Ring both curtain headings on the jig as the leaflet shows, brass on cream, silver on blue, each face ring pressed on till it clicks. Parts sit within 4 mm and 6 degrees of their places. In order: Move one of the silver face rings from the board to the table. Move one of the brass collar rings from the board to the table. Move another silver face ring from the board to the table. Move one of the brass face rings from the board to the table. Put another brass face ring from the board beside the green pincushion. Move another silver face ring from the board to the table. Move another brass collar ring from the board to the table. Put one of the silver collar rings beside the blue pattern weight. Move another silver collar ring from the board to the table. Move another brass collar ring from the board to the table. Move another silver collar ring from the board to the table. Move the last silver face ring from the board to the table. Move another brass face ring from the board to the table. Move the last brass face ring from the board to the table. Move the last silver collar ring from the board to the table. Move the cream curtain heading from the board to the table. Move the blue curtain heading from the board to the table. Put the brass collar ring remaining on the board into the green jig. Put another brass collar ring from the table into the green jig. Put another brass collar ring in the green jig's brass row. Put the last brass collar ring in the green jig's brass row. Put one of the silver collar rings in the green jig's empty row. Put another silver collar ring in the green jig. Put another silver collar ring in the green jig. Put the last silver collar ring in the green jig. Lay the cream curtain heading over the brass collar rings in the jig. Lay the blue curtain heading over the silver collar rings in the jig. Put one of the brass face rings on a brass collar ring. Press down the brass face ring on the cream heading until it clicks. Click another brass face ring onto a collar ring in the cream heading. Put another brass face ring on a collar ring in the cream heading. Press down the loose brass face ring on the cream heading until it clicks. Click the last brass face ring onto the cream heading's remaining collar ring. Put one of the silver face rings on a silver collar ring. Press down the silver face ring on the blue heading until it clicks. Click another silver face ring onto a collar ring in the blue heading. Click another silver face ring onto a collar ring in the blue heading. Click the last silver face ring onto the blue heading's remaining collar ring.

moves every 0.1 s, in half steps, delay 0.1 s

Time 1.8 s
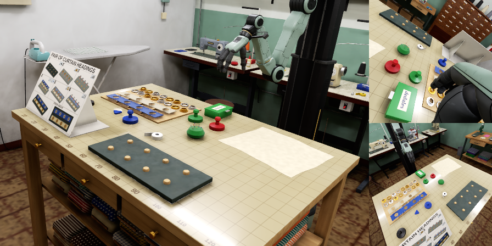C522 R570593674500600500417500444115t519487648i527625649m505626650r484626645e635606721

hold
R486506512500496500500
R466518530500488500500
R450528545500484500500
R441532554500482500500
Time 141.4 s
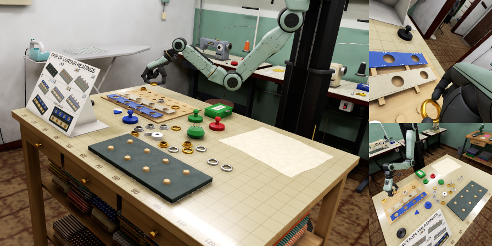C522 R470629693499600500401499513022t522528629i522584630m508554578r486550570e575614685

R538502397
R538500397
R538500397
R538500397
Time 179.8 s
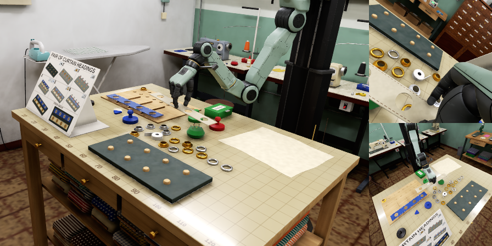C522 R510622599500600500424500435020t520529649i520583651m509554576r486551567e589619653

R562500411500502500500
R563500410498504499500
R563500410498504499500
R562500411500504500500
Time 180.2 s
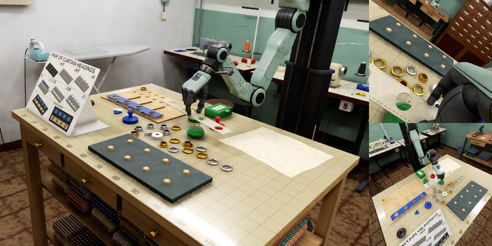C522 R522622581500600500422500437020t520529649i520583651m509554576r486551567e595619645

R562500411500504500500
R563500410498504499500
R563500410497504500500
R562500411499504502500
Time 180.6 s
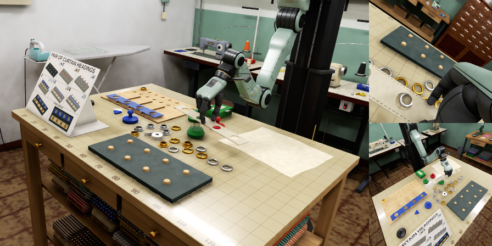C522 R536623561500600500420500440020t520529649i520583651m509554576r486551567e600617635

R562500411500504500500
R562500411500504500500
R562500411498504499500
R562504411498504499500
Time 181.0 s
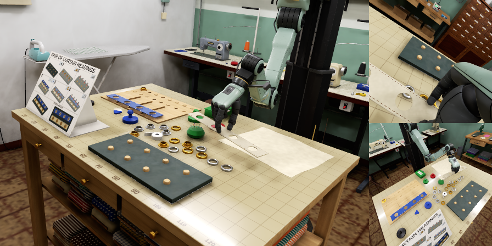C522 R550623541500600501418500443020t520529649i520583651m509554576r486551567e606613623

R561514413499504502500
R557532418
R552550424498502499500
R542554442498502499500
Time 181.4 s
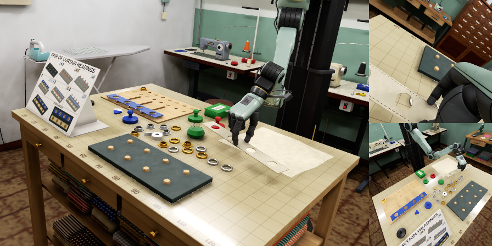C522 R563628522500600501416500445020t520529649i520583651m509554576r486551567e611608614

R531548458497502500500
R515528479
R504508495
hold
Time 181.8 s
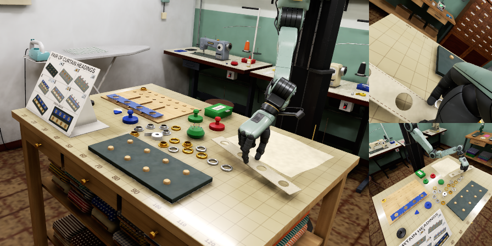C522 R569636514500600500416500446020t520529649i520583651m509554576r486551567e614607612

hold
hold
R498524503497502498500
R499546504494504495500
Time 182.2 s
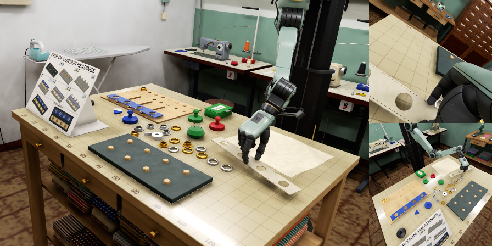C522 R569637513500600499416500446020t520529649i520583651m509554576r486551567e614607613

R499546504
R499532502
R499516502
R500506503
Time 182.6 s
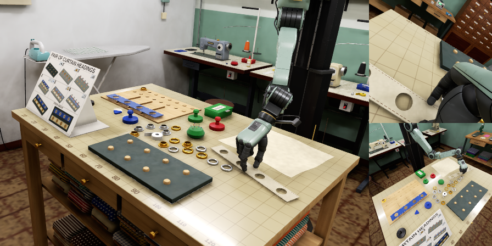C522 R569646514502600497415500448020t520529649i520583651m509554576r486551567e614609616

hold
hold
R500502500t502526493i504474492r500500501
Rt501513496i502487496m500499505r500498506
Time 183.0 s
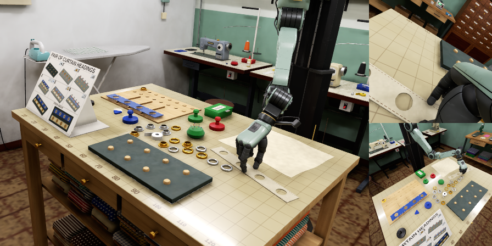C522 R569646514502600497415500448020t520529649i521582651m509554576r486551567e614610616

Rt500499499i500502499m499500507r500498510
Rt500494499i499508499m499498510r500500508
Rt499493500i498509500m500499509r500499507
Ri498509500m500500503
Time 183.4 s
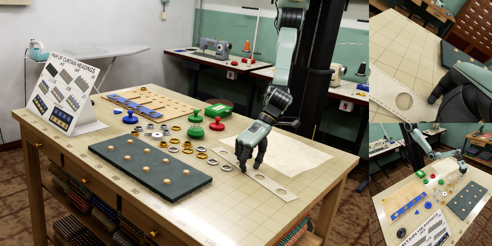C522 R569646514502600497415500448027t520524648i520589650m508552587r486550577e614610616

Ri499502500m500501502
Rm500501502
R500480500t500501500i500498500m500500502
R500444500503500502500t500501500
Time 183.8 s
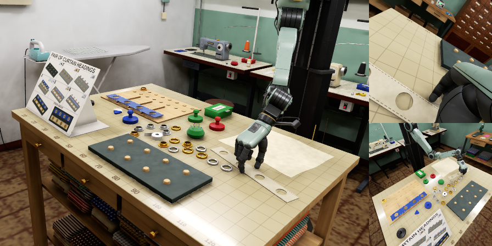C522 R569644514502600497415500448031t519521649i519591650m508552589r486548580e614609616

R491420509505500504500
R477416525505498504500
R458438548504496501500
R441468568503496500500
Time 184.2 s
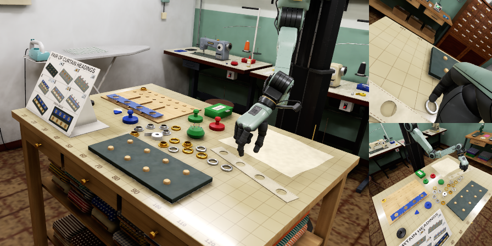C522 R564628520500600500415500447030t519522649i519591650m508552589r486548580e611608614

R431490578
R430498580500496500500
R431500581502496501500
R431500581503496500500
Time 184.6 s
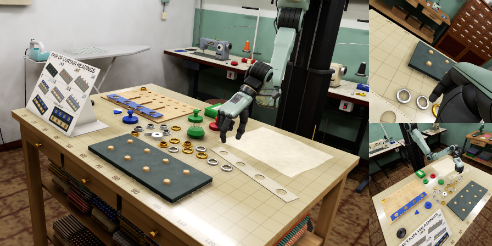C522 R548627538499600500417499444030t519522649i519591650m508552589r486548580e605613625

R431500578501496498500
R431500578500496500500
R431498578502496501500
R431500581
